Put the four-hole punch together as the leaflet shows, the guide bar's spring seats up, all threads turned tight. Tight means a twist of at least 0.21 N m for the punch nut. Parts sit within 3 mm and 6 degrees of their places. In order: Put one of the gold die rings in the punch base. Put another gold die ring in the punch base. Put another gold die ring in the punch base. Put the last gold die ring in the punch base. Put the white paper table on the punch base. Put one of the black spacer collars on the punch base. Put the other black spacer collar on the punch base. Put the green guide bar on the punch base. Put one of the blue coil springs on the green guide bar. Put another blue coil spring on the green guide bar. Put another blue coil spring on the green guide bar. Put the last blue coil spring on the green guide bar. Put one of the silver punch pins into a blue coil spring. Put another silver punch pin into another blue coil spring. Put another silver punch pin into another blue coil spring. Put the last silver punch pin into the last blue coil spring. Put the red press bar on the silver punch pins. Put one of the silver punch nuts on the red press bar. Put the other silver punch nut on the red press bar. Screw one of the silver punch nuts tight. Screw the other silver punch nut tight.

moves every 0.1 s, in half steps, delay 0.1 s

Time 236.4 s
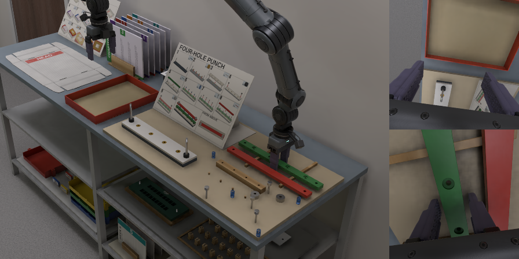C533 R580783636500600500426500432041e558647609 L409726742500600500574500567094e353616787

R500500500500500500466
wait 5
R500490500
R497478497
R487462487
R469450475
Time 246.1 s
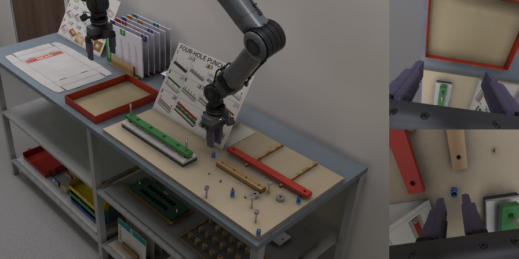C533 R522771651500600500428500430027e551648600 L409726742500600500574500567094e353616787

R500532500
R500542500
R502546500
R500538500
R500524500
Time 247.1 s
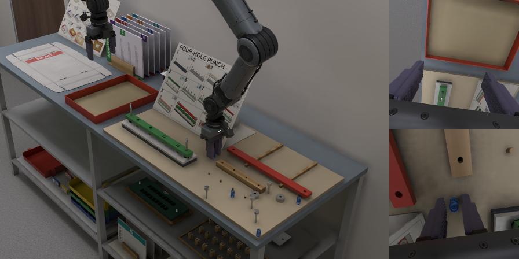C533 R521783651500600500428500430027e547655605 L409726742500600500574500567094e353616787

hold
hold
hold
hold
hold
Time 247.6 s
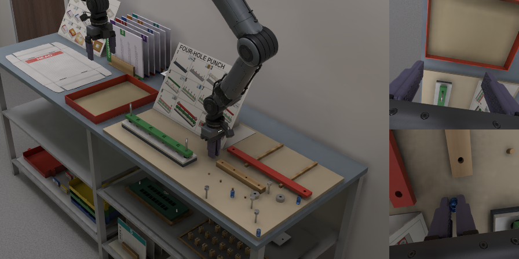C533 R522783651500600500429500430012e547655605 L409726742500600500574500567094e353616787

hold
R498486500500504500500
R493470504500508500500
R469456518500514500500e506490490
R443452535500522500500e495502497
R425456547500526500500
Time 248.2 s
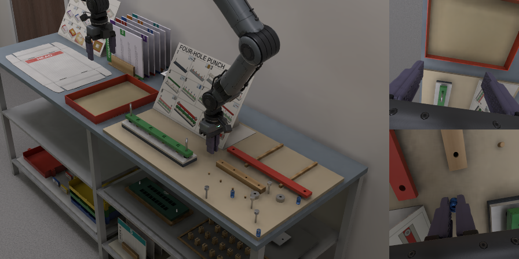C533 R519777652500600500425500434012e548653603 L409727742500600500574500567094e353616787

R417462549500524500500
R416468551500524500500
R414472552500524500500
R412476552500524500500
R412478552500522500500
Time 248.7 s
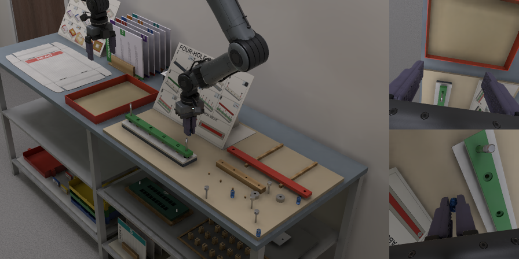C533 R496767666500600500411500454012e539661606 L409726742500600500574500567094e353616787

R412482554500522500500
R412484554500522500500
R412486554496524499500
R410490555491524498500
R408496555491524498500
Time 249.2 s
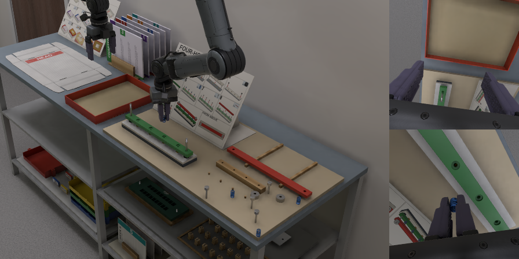C533 R472762680500600498403500475012e523672616 L409726742500600500574500567094e353616787

R412502554489526498500
R423514548489528498500
R436526540489526498500
R462532524490516500500
R488530509490508502500
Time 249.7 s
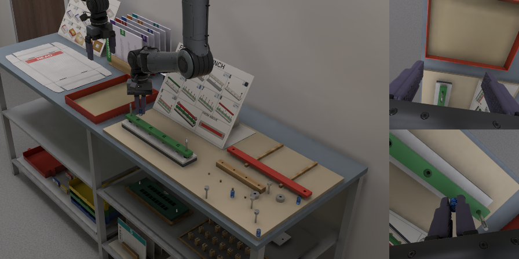C533 R450765694501599488400501499012e500680632 L409726742500600500574500567094e353616787

R500520498494502501500
hold
hold
hold
hold
hold
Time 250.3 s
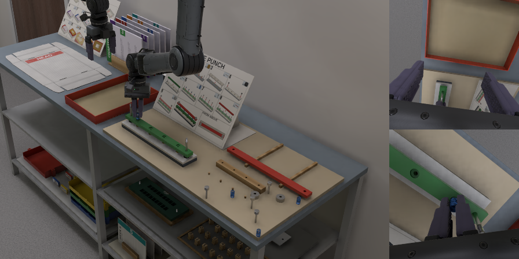C533 R448769695499599483400500503012e495680635 L409726742500600500574500567094e353616787

R500506502
R500514502
R500512502
R499506504
R499502504
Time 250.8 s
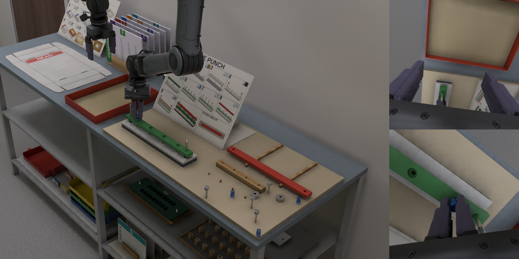C533 R448771695499599483400500503012e495680636 L409726742500600500574500567094e353616787

R501502504504500499500
R500502502512500499500
R500504502518500500500
R500504500520500499500
R500504500518500500500
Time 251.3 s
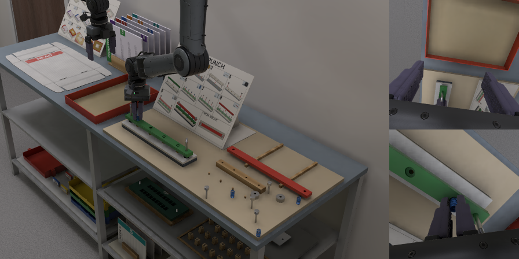C533 R448772696500600493400500502012e499680635 L409726742500600500574500567094e353616787

R500504500510500500500
R500502500
hold
hold
R500502500502500500511
hold
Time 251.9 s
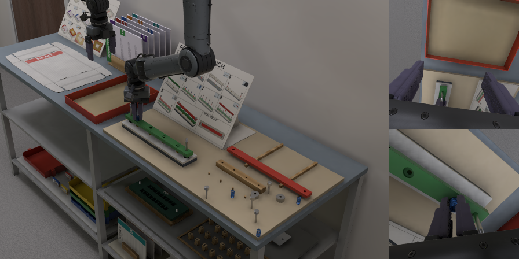C533 R448772696500600499400500503012e504680635 L409727742500600500574500567094e353616787

hold
hold
hold
hold
R500498498
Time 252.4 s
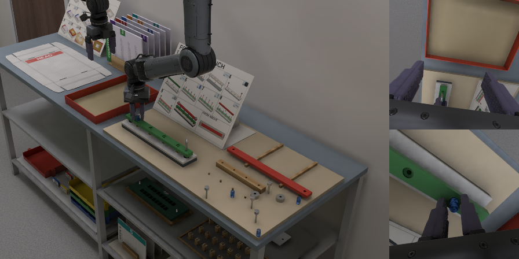C533 R448772696501600500400500503023e504680635 L409726742500600500574500567094e353616787

R503486497498502500500
R508470492498504500504
R525458469500506500500
R545454446500510500500
R561460430500512500500
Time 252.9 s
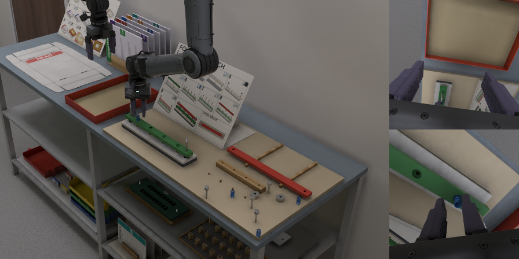C533 R451766693500600500400500505027e508679630 L409726743500600500574500567094e353616787

R566468424500510500500e574468431
R567476420500510500500
R569482421500510500500
R567486420500508500500
R567488420500508500500
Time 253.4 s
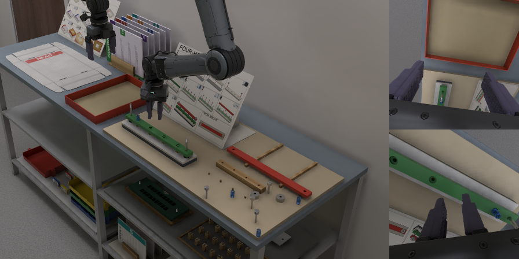C533 R468758672500600500401500515027e526670611 L409726742500600500574500567094e353616787

R569490421500510500500
R567494422500508500500
R567496420500508500500
R569496421500510500500e543428455
R569498421500508500500e542428463
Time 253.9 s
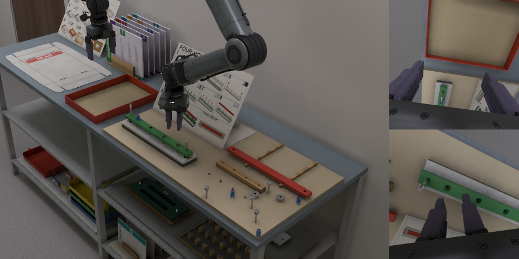C533 R487755650500600500403500523027e539652593 L409726742500600500574500567094e353616787

R569500421500508500500
R567502420500508500500
R567502420500508498500
R569506421
R569510419500502500500
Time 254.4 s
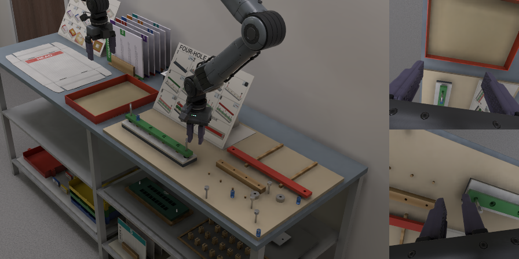C533 R506755628500600500405500531027e548633584 L409726742500600500574500567094e353616787

R567512420
R567514422
R568520424
R566526424
R557538431
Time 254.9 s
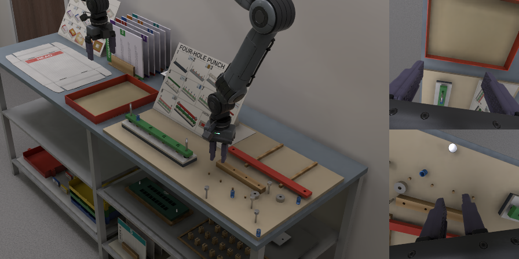C533 R525759607500600500405500532027e552621581 L409726742500600500574500567094e353616787

R548548443
R529548466
R511538487
R502522500
hold
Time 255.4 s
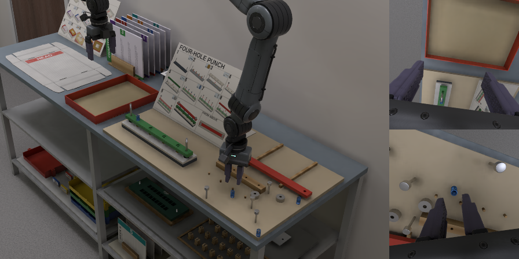C533 R536770594500600500405500532027e550627582 L409726742500600500574500567094e353616787

hold
hold
R500514498
R500530498e497528513
R498542500
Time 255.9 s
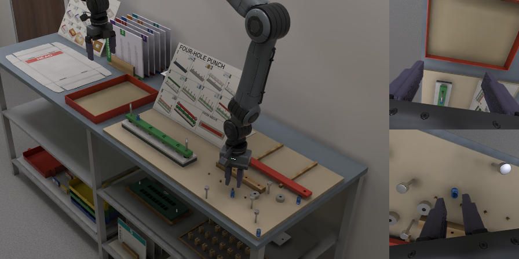C533 R536773594500600500405500532027e549629582 L409726742500600500574500567094e353616787

R500546502
R498538500
R498526499
R500512498
hold
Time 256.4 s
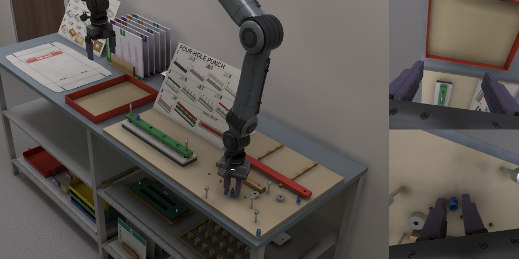C533 R535783594500600500405500532027e546638586 L409726742500600500574500567094e353616787

hold
R500500502500500500473
hold
hold
hold
hold
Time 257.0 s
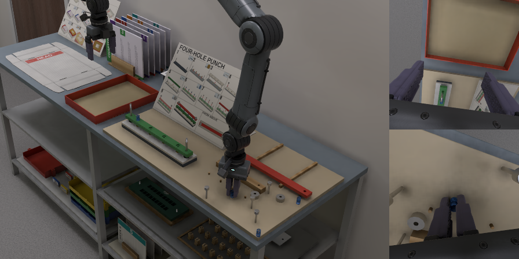C533 R536783594500600500405500532012e546638586 L409726742500600500574500567094e353616787

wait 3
R500486500
R498470507500498500500
R491456531500496500500
R480450561500496500500
R472456579500496500500
